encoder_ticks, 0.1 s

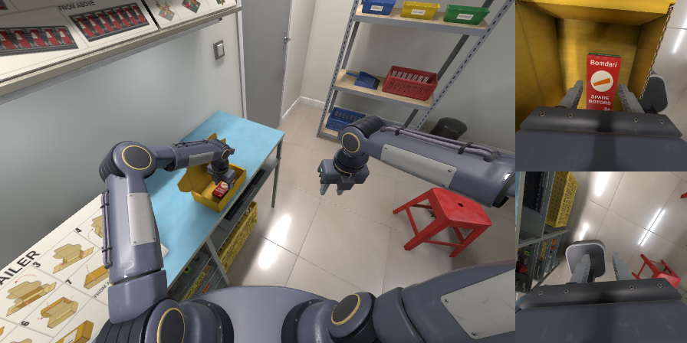R joints 46 14 63 110 -36 69 31, 400 -220 263, 9 0 -100, 0 -100 0, 40. L joints 8 64 24 71 -54 60 6, 592 152 32, 3 5 -100, -50 -87 -5, 64. Torso joints 586. Base. Head 0 49. Camera 52 -1 747, 66 0 -75, 0 -100 0
2568,2209,2768,3298,1636,2830,2402,40,2145,2775,2326,2860,1436,2735,2120,64,586,0,0,2048,2047,2602

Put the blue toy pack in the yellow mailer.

2569,2208,2769,3298,1636,2830,2401,40,2145,2724,2354,2876,1451,2779,2121,64,586,0,0,2048,2046,2602
